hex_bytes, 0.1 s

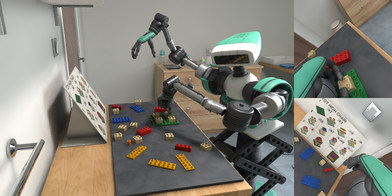R -13 199 1303, 0 100 1, -94 0 -35, 96, tips 15 -12 123, 21 106 124, 4 106 125, -13 107 122, -28 104 102. L 108 477 1138, 0 100 -1, 16 -1 -99, 8, tips 17 -30 107, 18 -62 108, 7 -45 63, -10 -43 56, -22 -42 51. Base. Camera 513, 0 32 95, 100 1 0

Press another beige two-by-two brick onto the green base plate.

8008008008008008000008008008008008008008008008008008008008008008007CC8A67B17FF7FF711E1A7FD80F8027FF7F1803800800800800800800800800800800800800
